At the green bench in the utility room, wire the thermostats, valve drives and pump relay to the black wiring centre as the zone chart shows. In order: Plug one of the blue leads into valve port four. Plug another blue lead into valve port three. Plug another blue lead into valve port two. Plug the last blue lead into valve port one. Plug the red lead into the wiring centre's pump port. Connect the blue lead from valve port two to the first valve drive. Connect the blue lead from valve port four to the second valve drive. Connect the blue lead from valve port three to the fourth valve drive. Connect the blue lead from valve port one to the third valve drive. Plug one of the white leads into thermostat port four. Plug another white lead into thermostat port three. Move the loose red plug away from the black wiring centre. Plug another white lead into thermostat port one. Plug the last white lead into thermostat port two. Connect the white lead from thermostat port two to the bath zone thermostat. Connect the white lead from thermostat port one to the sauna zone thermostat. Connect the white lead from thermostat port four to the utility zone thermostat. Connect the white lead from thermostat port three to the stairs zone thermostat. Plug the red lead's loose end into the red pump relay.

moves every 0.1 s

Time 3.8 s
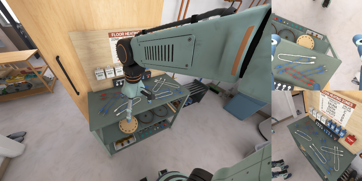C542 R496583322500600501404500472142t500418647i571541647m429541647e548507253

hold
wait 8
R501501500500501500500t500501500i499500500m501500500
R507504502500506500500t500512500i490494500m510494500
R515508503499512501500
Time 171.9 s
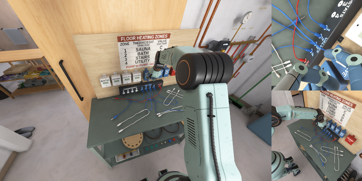C542 R534610414490592537475462589036t500529603i521512646m479512647e543530307

R506493479
R504497490
R501499497
hold
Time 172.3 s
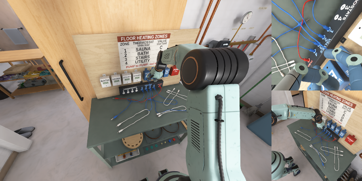C542 R536609408490593536475462589036t500528603i521512646m479512647e544526302

hold
R508504501500495500500
R518509502500490500500
R528514502500485500500
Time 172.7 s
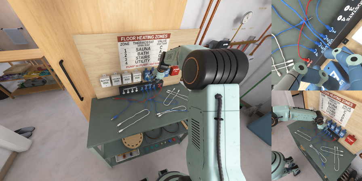C542 R541611409486593535466462586036t500529603i521512646m479512647e546527304

R534518502500481500500
R535522501500479501500
R533525499500478501500
R527530495500478500500
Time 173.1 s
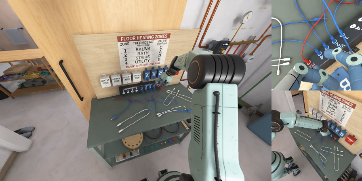C542 R553619409477593530444462574036t500528603i521512646m479512647e554532309

R521535491500478500500
R513537489500479500500
R507537488500480500500
R504538488501481500500
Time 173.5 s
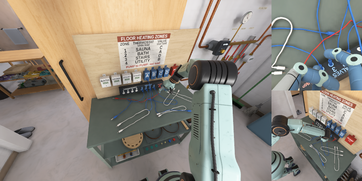C542 R560637403468593520422462550036t500528603i521512646m479512647e560539315

R501540490501483501500
R496541495501486502500
R492539499501489503500
R491532502502492504500
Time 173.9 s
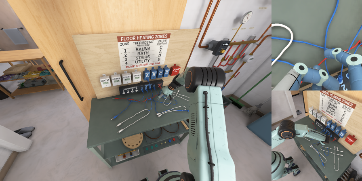C542 R557654401461591514415459532036t500529603i521512646m479512647e562548322

R493523502502495503500
R496513501
hold
hold
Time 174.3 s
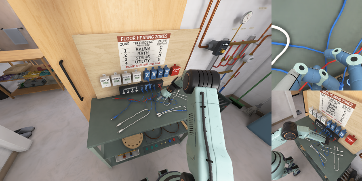C542 R556659402459590514415457529036t500528603i521512646m479512647e563552325

hold
hold
R499506499500501500500
R499513498499502500500
R499516498499503500500
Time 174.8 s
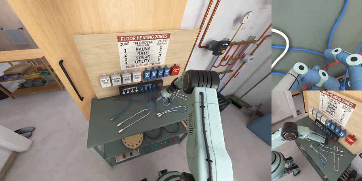C542 R556662401459590514415457531036t500529603i521512646m479512647e563553326

R499515499
R499514499
R500511500
R500509499500500500500
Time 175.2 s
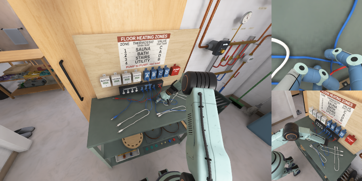C542 R556666402459590516416456532036t500528603i521514646m480514646e563555327

Ri500498501
Ri500496502m500498500
Ri500493502m500498500
Rm504494501
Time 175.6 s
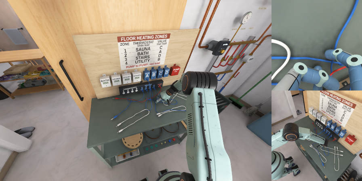C542 R556666402459590516416456532037t500528603i521514646m479515646e563555327

Ri501496501
hold
hold
Ri500496500m502496500
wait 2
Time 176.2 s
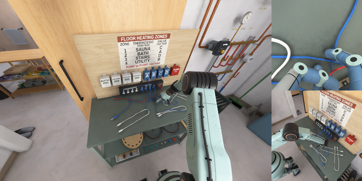C542 R556666402459590516416456532036t500529603i522514647m481514647e563555327

hold
hold
hold
R504509498
R510508495
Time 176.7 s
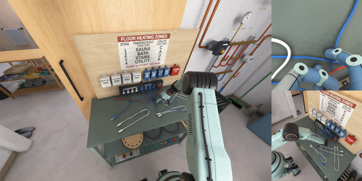C542 R557666402459590516416456532037t500529603i522515648m481516648e564555327

R514507494
R517506493499500499500
R518505493
R517505493
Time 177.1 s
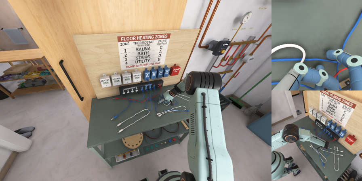C542 R562666399458589516416455532038t500528603i521517648m482518648e567555326

R517505494i500493500m500493500
R515504494i500494500m500495500
R510504496
Ri501495501m500496500
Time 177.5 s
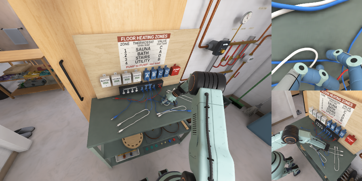C542 R568666397459590516416456532038t500529603i521517648m483518648e570555325

hold
hold
Ri502491498m491493499
Ri504490498m489494499
